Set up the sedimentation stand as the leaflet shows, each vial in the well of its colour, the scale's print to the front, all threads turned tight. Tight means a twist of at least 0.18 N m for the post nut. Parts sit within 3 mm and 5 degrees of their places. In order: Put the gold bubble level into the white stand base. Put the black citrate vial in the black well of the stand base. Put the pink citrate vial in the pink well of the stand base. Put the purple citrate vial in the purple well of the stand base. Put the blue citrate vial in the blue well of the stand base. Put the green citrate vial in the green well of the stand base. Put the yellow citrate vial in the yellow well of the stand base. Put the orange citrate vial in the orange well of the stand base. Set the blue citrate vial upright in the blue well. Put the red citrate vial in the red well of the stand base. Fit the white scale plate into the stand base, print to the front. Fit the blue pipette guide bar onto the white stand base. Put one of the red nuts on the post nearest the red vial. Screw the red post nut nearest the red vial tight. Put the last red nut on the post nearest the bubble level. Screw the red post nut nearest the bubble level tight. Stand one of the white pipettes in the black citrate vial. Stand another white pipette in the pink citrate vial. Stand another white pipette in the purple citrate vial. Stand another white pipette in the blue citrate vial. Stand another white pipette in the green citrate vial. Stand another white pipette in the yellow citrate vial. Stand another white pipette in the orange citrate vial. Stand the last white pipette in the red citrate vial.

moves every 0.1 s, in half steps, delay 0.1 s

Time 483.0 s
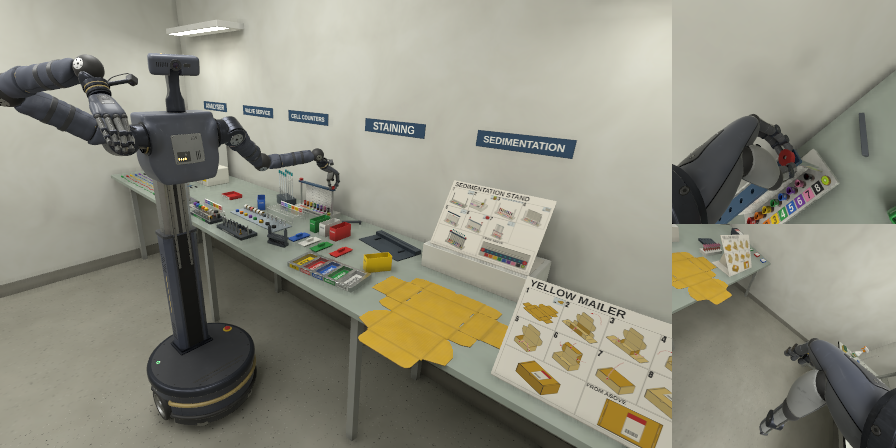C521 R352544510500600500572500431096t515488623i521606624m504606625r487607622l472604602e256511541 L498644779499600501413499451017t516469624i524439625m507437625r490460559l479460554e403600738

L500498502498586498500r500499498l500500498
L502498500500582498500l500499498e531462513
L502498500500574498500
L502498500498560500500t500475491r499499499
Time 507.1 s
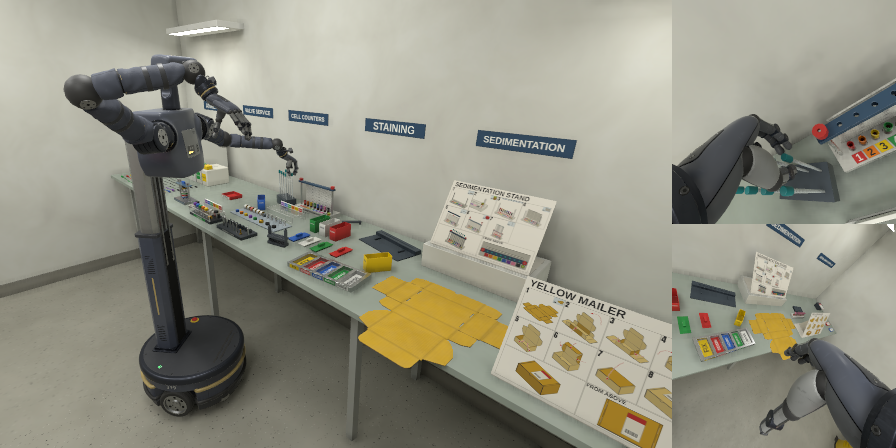C521 R413544569500600500600500491096t515488623i521606624m504606625r487607622l472604602e319511534 L432639833500600500436500423022t515472624i524434626m506435625r490460566l479461559e339581794

hold
Lt500494500i500506500m500504500
hold
Li500506500m500505500
Lt500496500i500506500m500505500
Lt500496500i500506500m500505500
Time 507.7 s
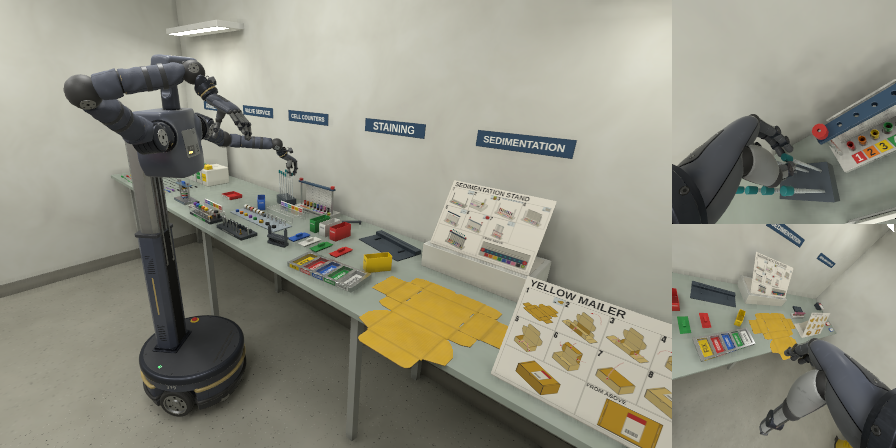C521 R413544569500600500600500491096t515488623i521606624m504606625r487607622l472604602e319511534 L433639833500600500436500423011t515466624i524441626m506440625r490460566l479461559e339581794

Lt500496500i500507499m500505500
Lt500501500i500506499m500502500
Lt500495498i499502499m500501499r500500499l500500499
Lt501492497i499501499r500500497l501500497
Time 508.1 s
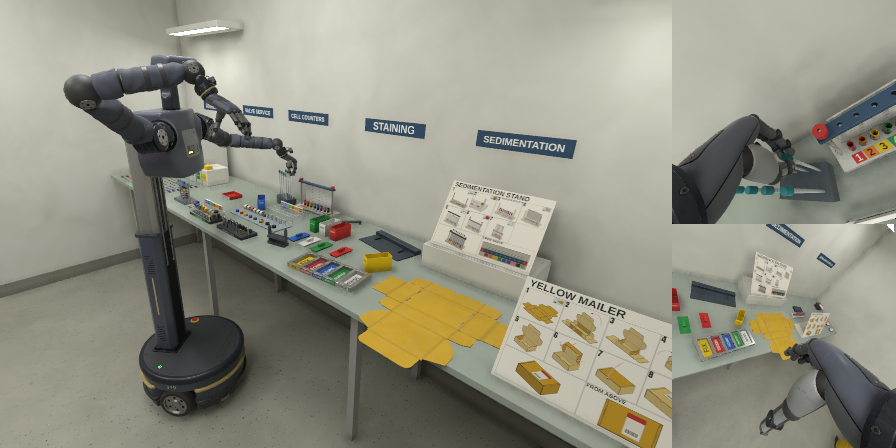C521 R413544569500600500600500491096t515488623i521606624m504606625r487607622l472604602e319511534 L432639833500600500436500423005t515465625i524446626m506444626r490460566l479461559e339581794

Lt501491498i499502499m500502499
Lt501493499m500503499r500500497l501500497
Lt501494499i499504499m500504499r500500497
Ll500499498
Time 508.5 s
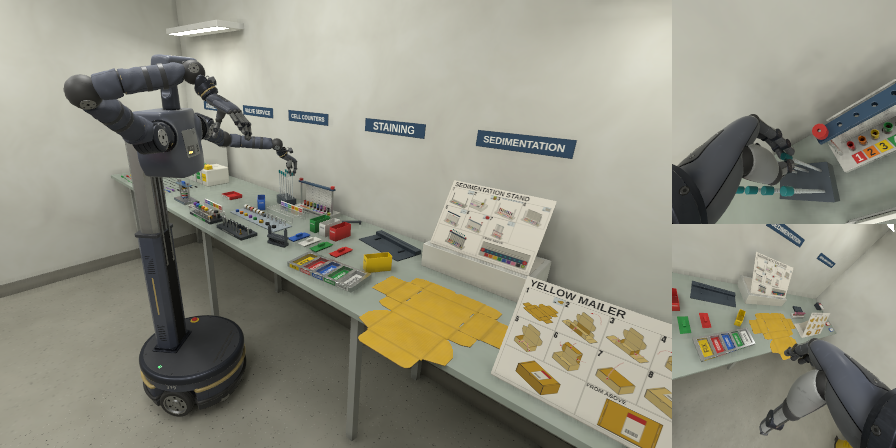C521 R413544569500600500600500491096t515488623i521606624m504606625r487607622l472604602e319511534 L432639833500600500436500423004t515463625i524445626m506443625r490460562l479461556e339581794

hold
Lr500499498l500499499
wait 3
Lt500497500i500499500m500501500r499499499l500500499
hold
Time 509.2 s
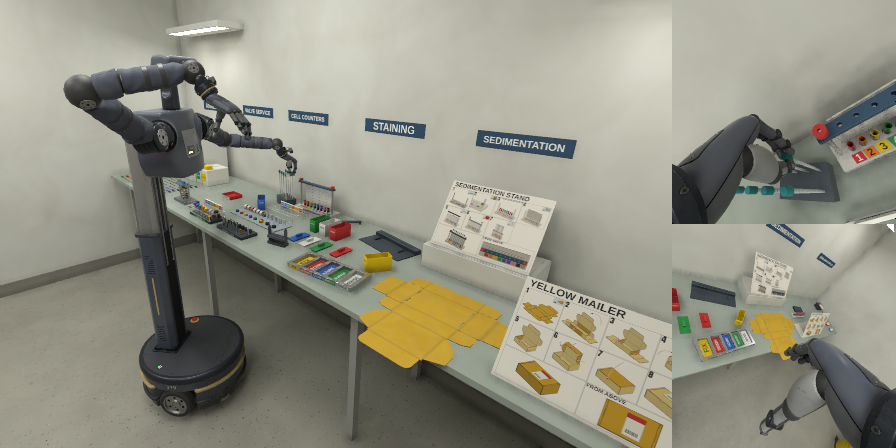C521 R413544569500600500600500491096t515488623i521606624m504606625r487607622l472604602e319511534 L432639833500600500436500423005t515464625i524445626m506443626r490459559l479459554e339581794

hold
hold
Li499501500
hold
hold
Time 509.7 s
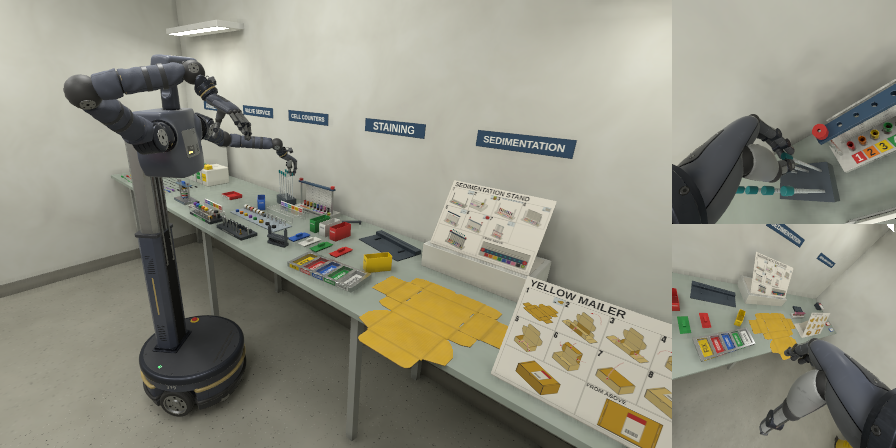C521 R413544569500600500600500491096t515488623i521606624m504606625r487607622l472604602e319511534 L432638833500600501436500423005t515463625i523444626m506442626r490458559l478459553e339581794

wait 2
L500488500
L500472500
L500454500e497480506
L498446500
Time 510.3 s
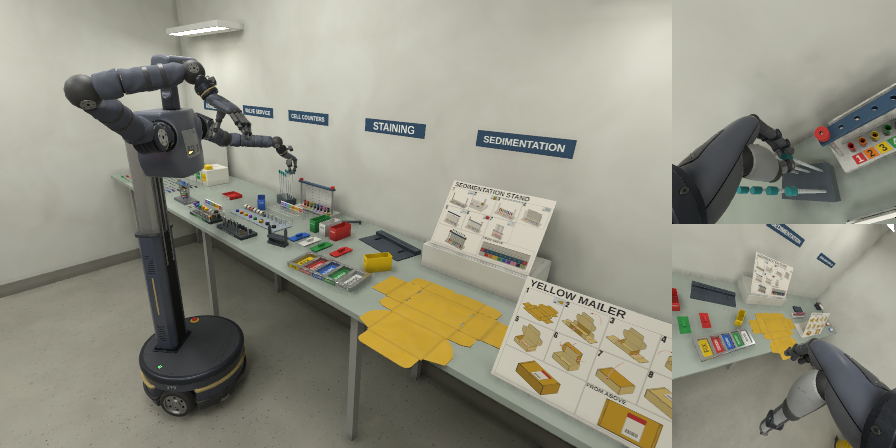C521 R413544569500600500600500491096t515488623i521606624m504606625r487607622l472604602e319511534 L432633834500600500436500423005t515463625i523444626m506442626r490458559l478459553e338579794

L500446500
L500456500
L500472500
L500490500
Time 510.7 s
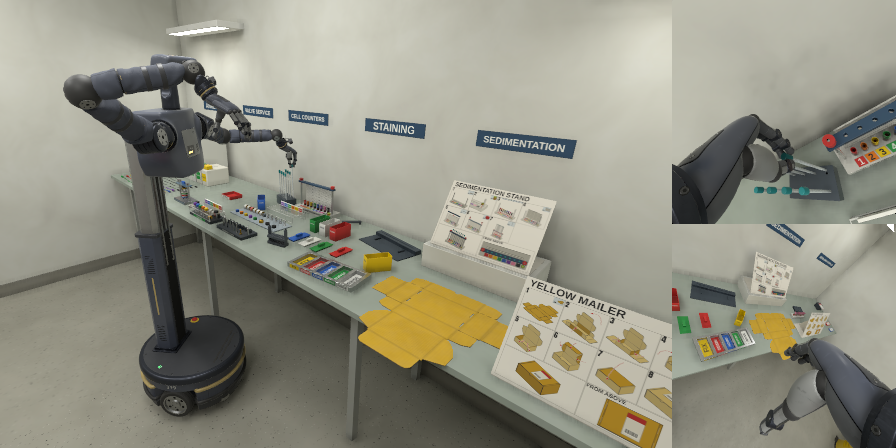C521 R413544569500600500600500491096t515488623i521606624m504606625r487607622l472604602e319511533 L432624833500600500436501423005t515463625i523444626m506442626r490458559l478459553e338577795

hold
hold
hold
hold
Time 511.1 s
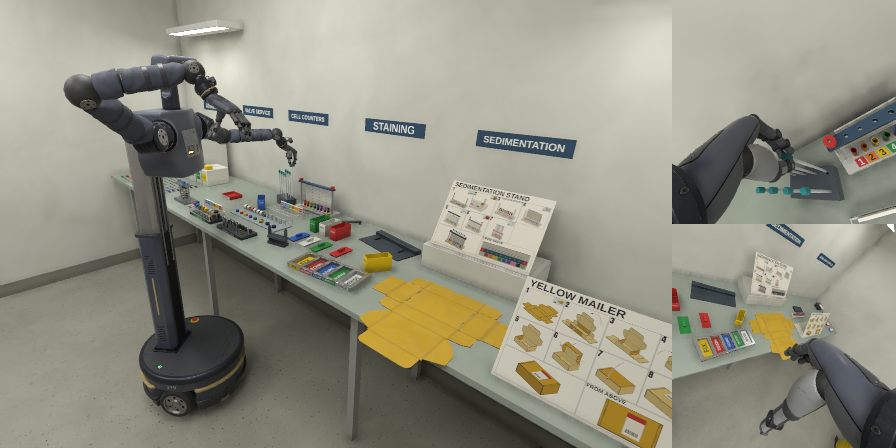C521 R413544569500600500600500491096t515488623i521606624m504606625r487607622l472604602e319511533 L432624833500600500436500423005t515463625i523444626m506442626r490458559l478459553e338577795

hold
L514496505
L529492512
L535486513e535442511
L533486509e533420511
L527484510500498500500e539402509
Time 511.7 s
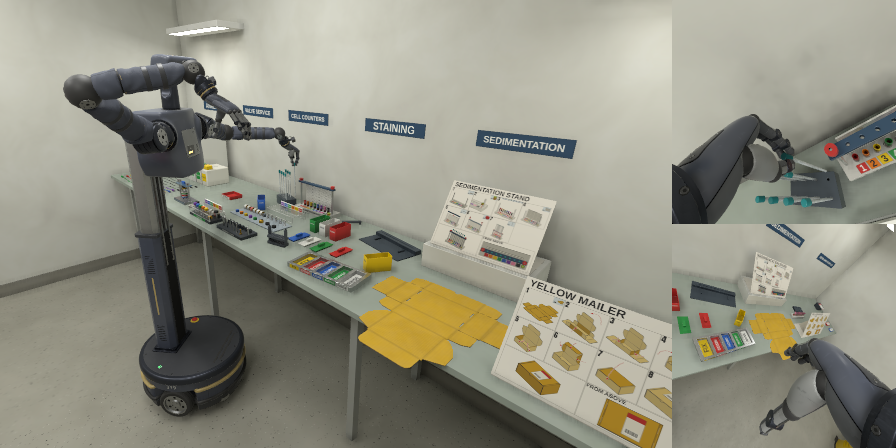C521 R413544569500600500600500491096t515488623i521606624m504606625r487607622l472604602e319511533 L438622836500600500436500423005t515463625i523444626m506442626r490458559l478459553e345565797

L525486510e548394502
L529486508e557408491
L546474502e569424480
L570452496
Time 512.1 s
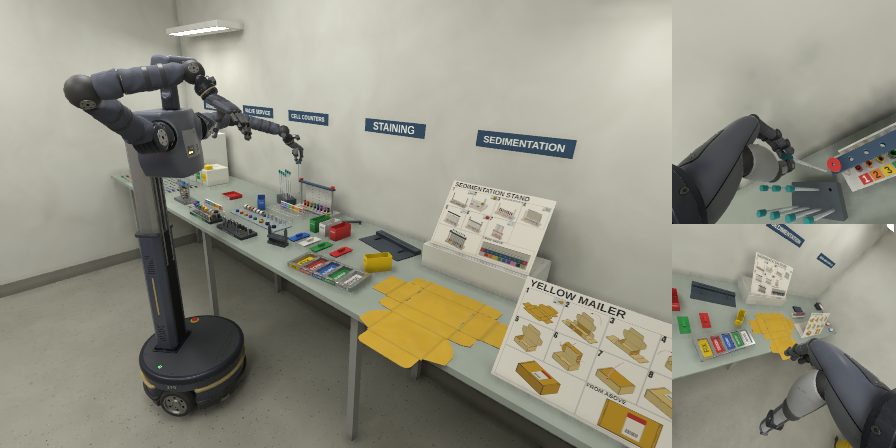C521 R413544569500600500600500491096t515488623i521606624m504606625r487607622l472604602e319511534 L444619838500600500437500423005t515463625i523444626m506442626r490458559l478459553e357545795

L581438483
L578432469
L567428458
L556428449500502500500
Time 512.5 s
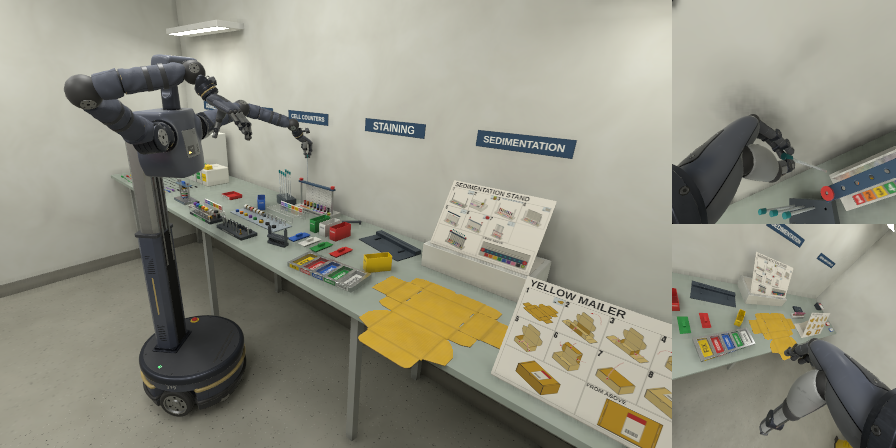C521 R413544569500600500600500491096t515488623i521606624m504606625r487607622l472604602e319511534 L459608834500600500437500423005t515463625i523444626m506442626r490458559l478459553e370537790

L549430442500508500500
L549434434500516500500
L548440426500520500500
L545448420500524502500
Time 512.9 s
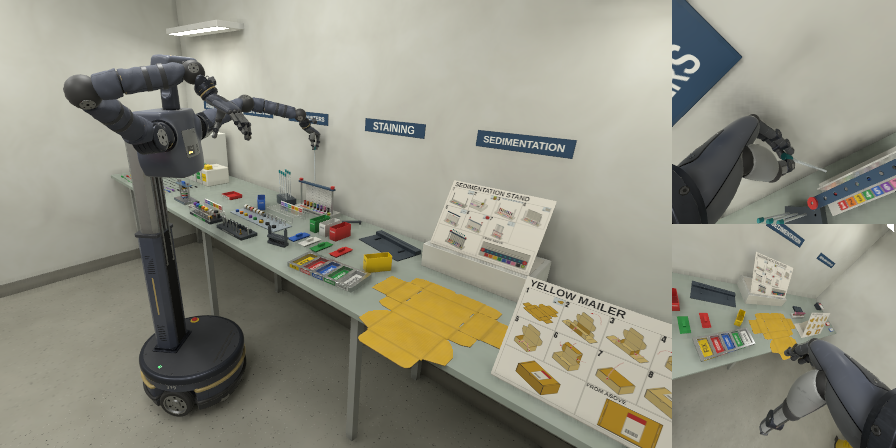C521 R413544569500600500600500491096t515488623i521606624m504606625r487607622l472604602e319511534 L472591820500600500431500428005t515463625i523444626m506442626r490458559l478459553e378528783

L543458416498524502500
L543468412498520502500
L544482408500512502500
L546496408500504500500
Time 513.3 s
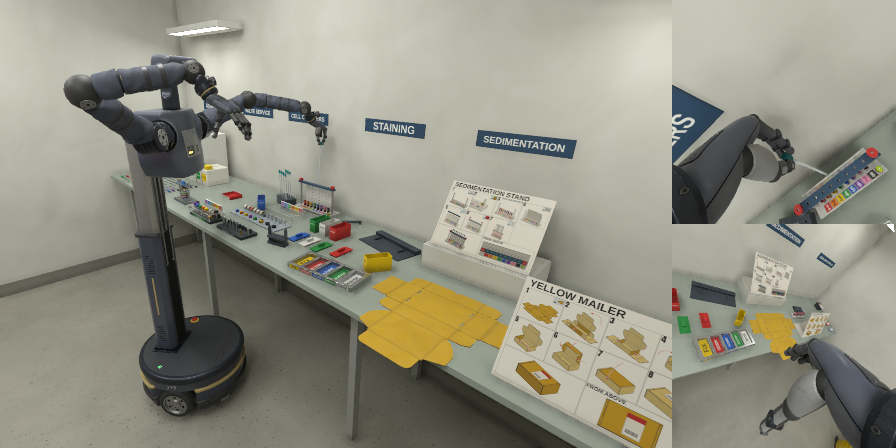C521 R413544569500600500600500491096t515488623i521606624m504606625r487607622l472604602e319511534 L481583801498600500420499440006t515463625i523444627m506442626r490458559l478459553e384524776

L545514416
L540530430
L530536453
L516536479
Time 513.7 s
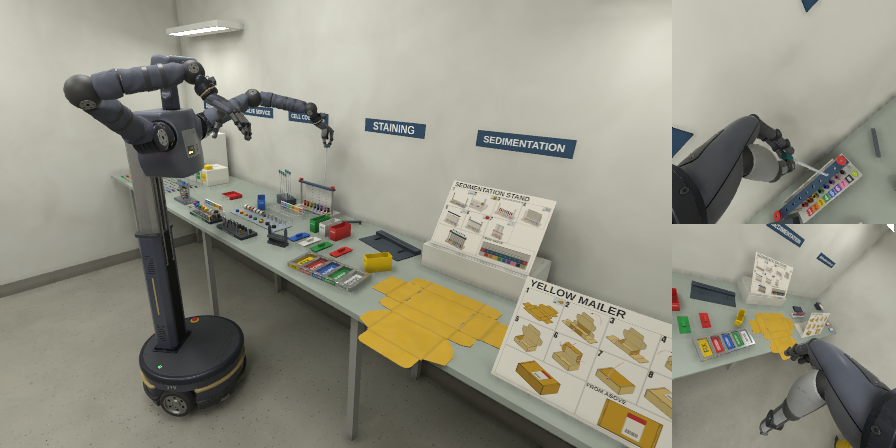C521 R413544569500600500600500491096t515488623i521606624m504606625r487607622l472604602e319511534 L491587785498600500420499440006t515463625i523444627m506442626r490458559l478459553e393524769

L504526496
L498512502
hold
L500500500
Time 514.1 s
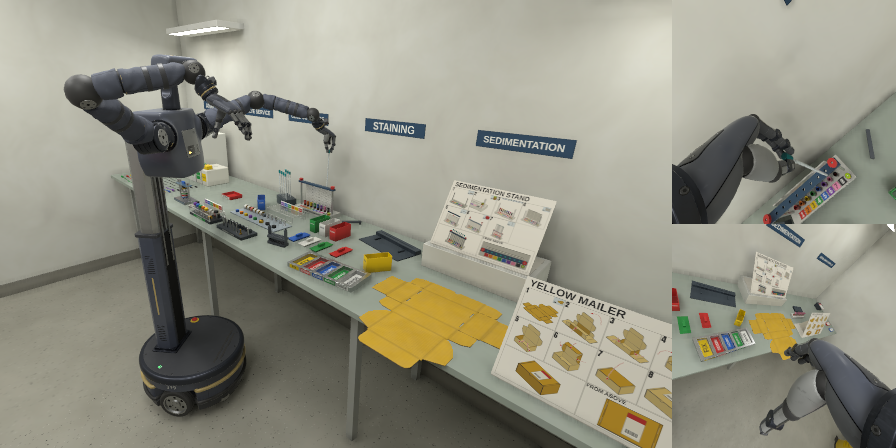C521 R413544570500600500600500491096t515488623i521606624m504606625r487607622l472604602e319511534 L492591783498600500420499440006t515463625i523444627m506442626r490458559l478459553e394525768

hold
hold
hold
hold
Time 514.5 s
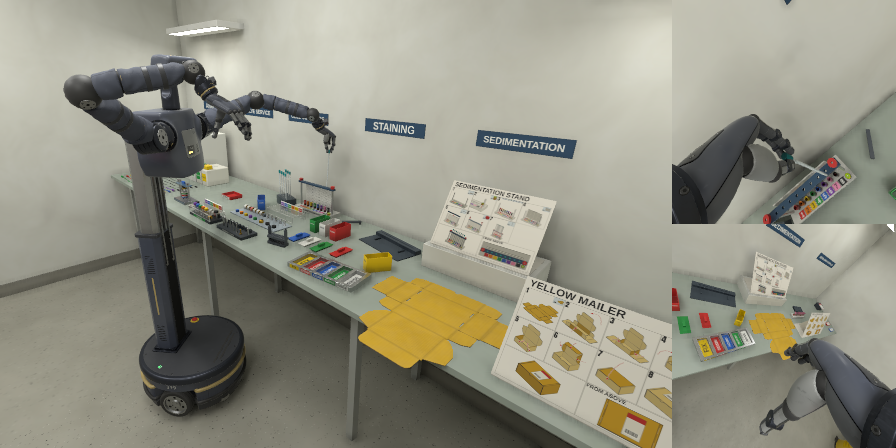C521 R413544569500600500600500491096t515488623i521606624m504606625r487607622l472604602e319511534 L492592783498600500420499440006t515463625i523444627m506442626r490458559l478459553e394525768

L498502502500500498500
L498506504499502494500
L499506508501502492500
L499506508501500494500
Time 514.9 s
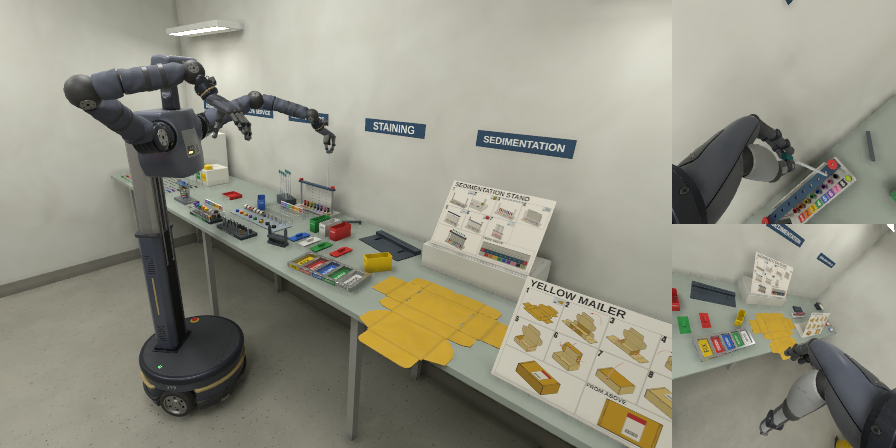C521 R413544569500600500600500491096t515488623i521606624m504606625r487607622l472604602e319511534 L492592784501600500419501441006t515463625i523444627m506442626r490458559l478459553e393525769

L500506504500500496500
L500508502500500498500
L500508500
L500508500
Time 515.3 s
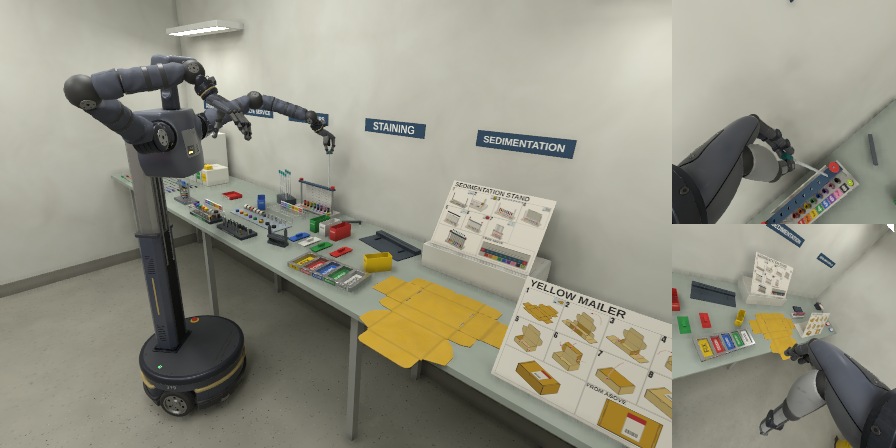C521 R413544569500600500600500491096t515488623i521606624m504606625r487607622l472604602e319511534 L492594785504600500420503441006t515463625i523444627m506442626r490458559l478459553e392526770

L500508500
L500506500
L500504500
hold
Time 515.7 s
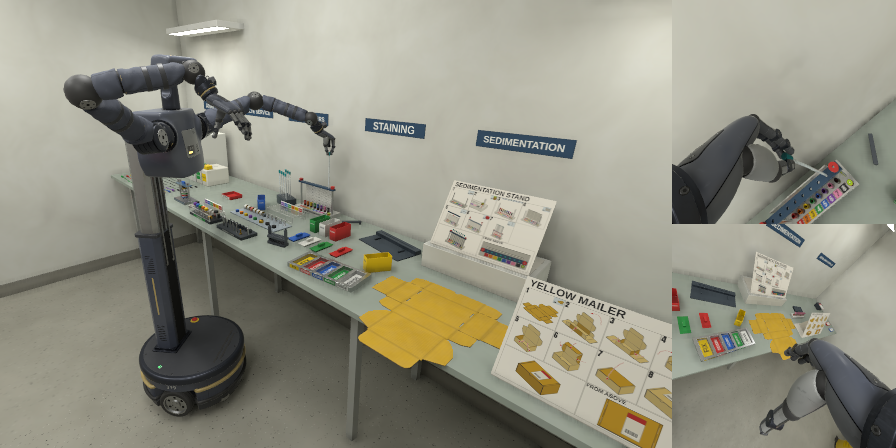C521 R413544569500600500600500491096t515488623i521606624m504606625r487607622l472604602e319511534 L492595785504600500420503441006t515463625i523444627m506442626r490458559l478459553e392526770

hold
hold
L500512500
L500530500
L500550500
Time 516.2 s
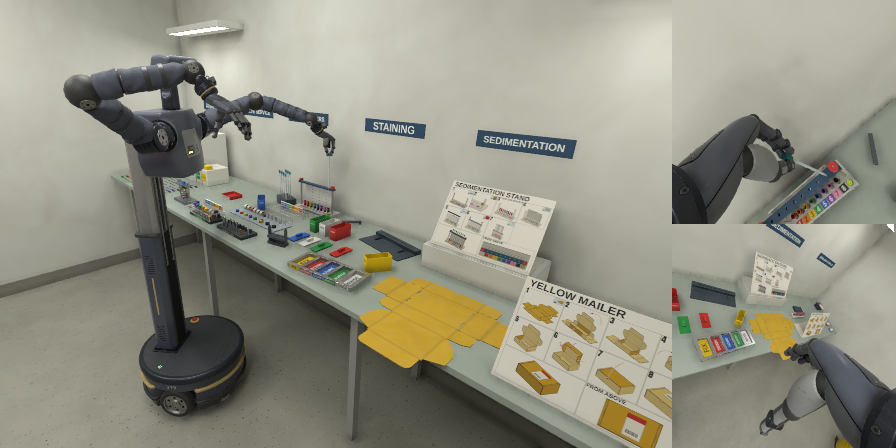C521 R413544569500600500600500491096t515488623i521606624m504606625r487607622l472604602e319511534 L492598785504600500420503441006t515463625i523444627m506442626r490458559l478459553e393527770

L500558500
L500554500
L500538500
L500518498
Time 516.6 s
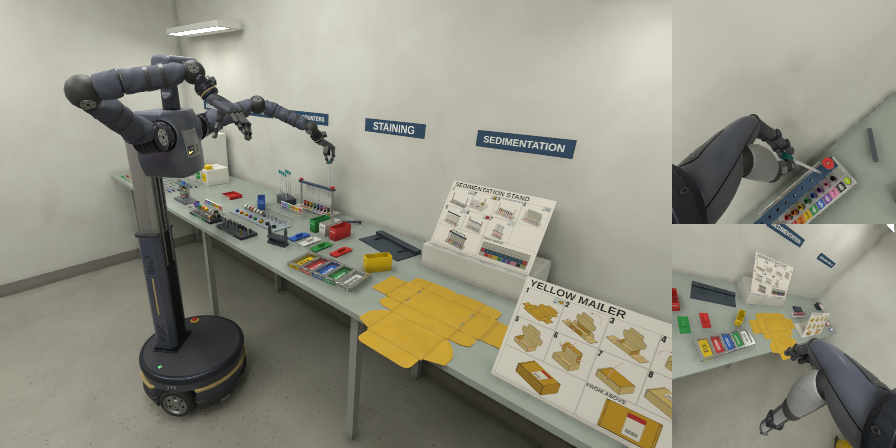C521 R413544569500600500600500491096t515488623i521606624m504606625r487607622l472604602e319511534 L492609785504600500420503441006t515463625i523444627m506442626r490458559l478459553e396532769

hold
hold
hold
L500502502
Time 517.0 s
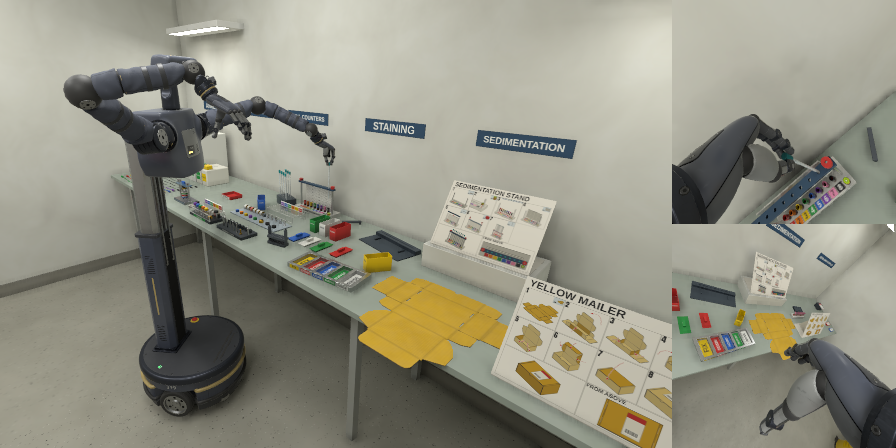C521 R413544569500600500600500491096t515488623i521606624m504606625r487607622l472604602e319511534 L492610784504600500419503441006t515463625i523444627m506442626r490458559l478459553e396532769

R500508500e500508500 L500508502e502506498
R500522500e500522500 L500522500e502520498
R500538500e500536500 L500536500e502534498
R500550500e500546498 L500548500e502544500
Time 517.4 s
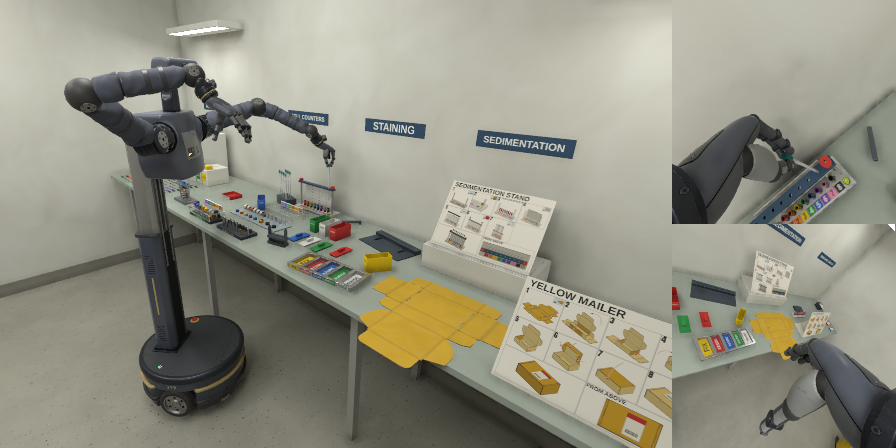C521 R413549569500600500600500491096t515488623i521606624m504606625r487607622l472604602e319515533 L492615785504600500420503441006t515463625i523444627m506442626r490458559l478459553e396536769

R500552500e500548498 L500552500e502546500
R500546500e500546498 L500548500e502546500
R500544500e500544500 L500544500e500544500
R498542500e500542500 L498542500e500544500
